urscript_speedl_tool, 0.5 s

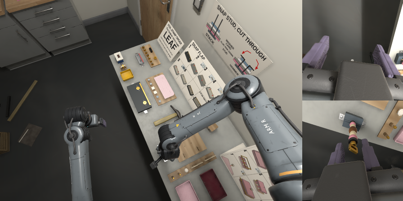R 74 834 28, 0 100 0, 81 0 -59, 38. L -300 778 157, 0 100 0, 99 0 17, 94. Base. Camera 1042, 0 93 36, 100 0 0

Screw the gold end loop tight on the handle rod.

speedl(in_tool([0.000, -0.001, -0.001, 0.00, 0.00, -0.43]), a=5) # right
rq_move(254) # right
speedl(in_tool([0.000, 0.000, 0.000, 0.00, 0.00, 0.00]), a=5) # left
rq_move(0) # left
set_base([0.000, 0.000, 0.000])
